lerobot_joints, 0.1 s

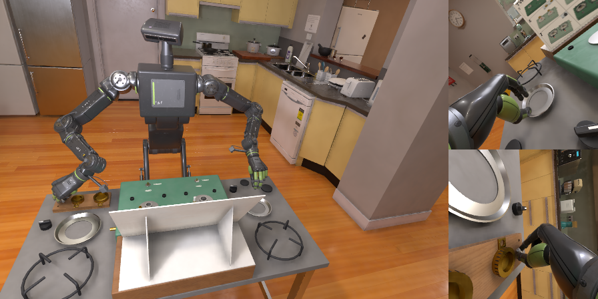R joints 30 50 -47 94 11 -106 65, 412 -452 34, -42 -38 -83, 66 -75 1, 0, tips 15 39 125, 16 58 127, 6 44 68, -10 41 61, -21 40 55. L joints -5 64 -18 111 4 -31 62, 487 375 79, 43 1 -90, -90 0 -43, 21, tips 15 -29 125, 23 -65 126, 6 -65 125, -10 -40 66, -21 -39 60. Torso joints 424. Camera 1334 -94 799, -82 28 -50, 26 96 11
{"right_j1.pos": 30.2, "right_j2.pos": 49.6, "right_j3.pos": -47.2, "right_j4.pos": 94.5, "right_j5.pos": 10.9, "right_j6.pos": -106.5, "right_j7.pos": 64.8, "right_grip.pos": 0, "right_thumb_x.pos": 14.7, "right_thumb_y.pos": 38.6, "right_thumb_z.pos": 124.8, "right_index_x.pos": 15.6, "right_index_y.pos": 58.3, "right_index_z.pos": 126.7, "right_middle_x.pos": 6.4, "right_middle_y.pos": 43.6, "right_middle_z.pos": 67.7, "right_ring_x.pos": -9.5, "right_ring_y.pos": 40.8, "right_ring_z.pos": 60.6, "right_little_x.pos": -21.1, "right_little_y.pos": 39.9, "right_little_z.pos": 55.2, "left_j1.pos": -5.0, "left_j2.pos": 64.1, "left_j3.pos": -18.3, "left_j4.pos": 110.6, "left_j5.pos": 4.2, "left_j6.pos": -30.6, "left_j7.pos": 61.7, "left_grip.pos": 22, "left_thumb_x.pos": 15.1, "left_thumb_y.pos": -28.6, "left_thumb_z.pos": 124.5, "left_index_x.pos": 23.4, "left_index_y.pos": -65.1, "left_index_z.pos": 125.5, "left_middle_x.pos": 6.0, "left_middle_y.pos": -65.0, "left_middle_z.pos": 125.4, "left_ring_x.pos": -9.8, "left_ring_y.pos": -40.3, "left_ring_z.pos": 66.2, "left_little_x.pos": -21.5, "left_little_y.pos": -39.4, "left_little_z.pos": 59.7, "t1.pos": 424.4}

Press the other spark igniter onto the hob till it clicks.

{"right_j1.pos": 29.9, "right_j2.pos": 49.6, "right_j3.pos": -47.2, "right_j4.pos": 94.3, "right_j5.pos": 11.2, "right_j6.pos": -106.0, "right_j7.pos": 64.9, "right_grip.pos": 3, "right_thumb_x.pos": 14.7, "right_thumb_y.pos": 34.6, "right_thumb_z.pos": 124.8, "right_index_x.pos": 14.6, "right_index_y.pos": 63.3, "right_index_z.pos": 125.7, "right_middle_x.pos": 6.3, "right_middle_y.pos": 43.5, "right_middle_z.pos": 67.5, "right_ring_x.pos": -9.6, "right_ring_y.pos": 40.9, "right_ring_z.pos": 60.3, "right_little_x.pos": -20.8, "right_little_y.pos": 39.9, "right_little_z.pos": 55.2, "left_j1.pos": -4.9, "left_j2.pos": 64.1, "left_j3.pos": -18.4, "left_j4.pos": 110.6, "left_j5.pos": 4.3, "left_j6.pos": -30.7, "left_j7.pos": 61.7, "left_grip.pos": 22, "left_thumb_x.pos": 15.2, "left_thumb_y.pos": -28.5, "left_thumb_z.pos": 124.5, "left_index_x.pos": 23.8, "left_index_y.pos": -65.8, "left_index_z.pos": 125.1, "left_middle_x.pos": 6.0, "left_middle_y.pos": -65.1, "left_middle_z.pos": 125.5, "left_ring_x.pos": -9.9, "left_ring_y.pos": -40.6, "left_ring_z.pos": 66.4, "left_little_x.pos": -20.9, "left_little_y.pos": -39.4, "left_little_z.pos": 58.9, "t1.pos": 424.3}
